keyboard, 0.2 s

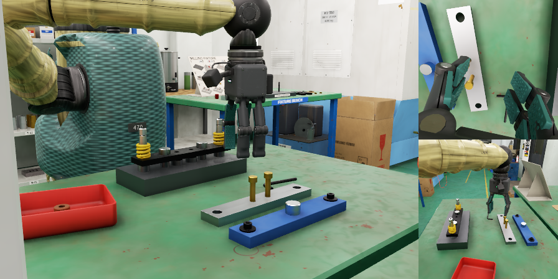R 64 163 774, 0 100 0, -27 0 96, 64. Base. Camera 1125, 0 19 98, 100 0 0

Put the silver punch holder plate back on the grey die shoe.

> d20 f9 s16 q16
